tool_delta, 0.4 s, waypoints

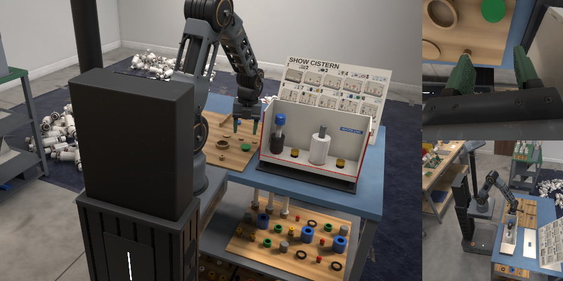R 140 584 1151, -1 100 -1, 99 1 -13, 56. Base. Camera 701, 2 48 88, 100 -3 0

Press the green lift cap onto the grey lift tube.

R539508565500501517500 B500500500
